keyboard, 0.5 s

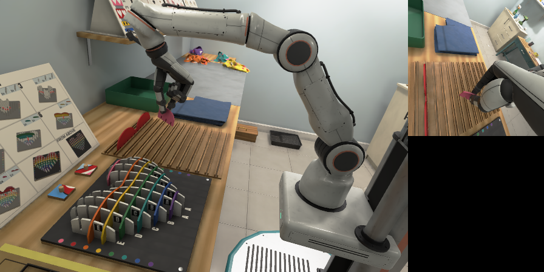R -90 330 808, -11 99 -11, 80 15 58, 0, tips 21 56 176, 23 76 178, 9 65 90, -14 60 79, -31 60 73. Base. Camera 1302, 5 46 89, 99 -12 0

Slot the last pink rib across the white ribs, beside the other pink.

> a21 f1 s55 i1 q18 l1
